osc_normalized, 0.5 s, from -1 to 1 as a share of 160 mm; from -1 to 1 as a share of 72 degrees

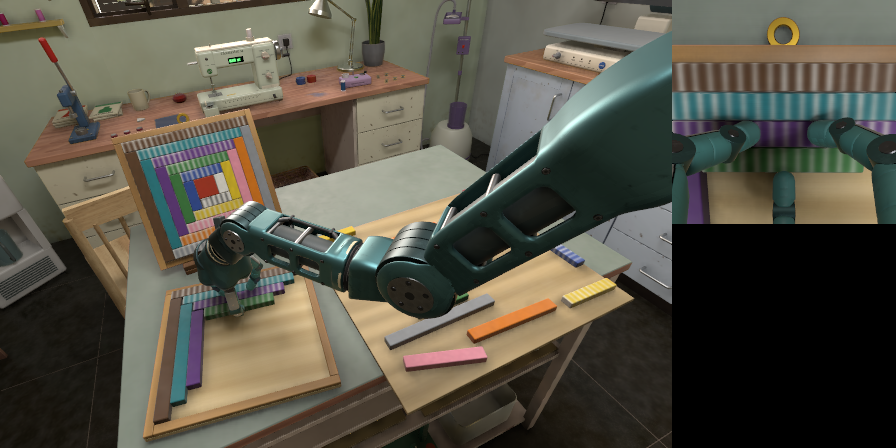R 606 189 43, 21 -10 -97, -81 -57 -12, 43, tips 0 -29 152, 25 15 153, -26 15 152. Base. Camera 73 330 583, 64 -48 -60, -64 -76 -7

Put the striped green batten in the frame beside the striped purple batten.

[0.005, -0.026, 0.051, 0.018, 0.062, 0.014, 0.55, 0.000, 0.022, -0.006, -0.036, -0.020, -0.010, 0.030, -0.022, -0.012, 0.000, 0.000, 0.000]
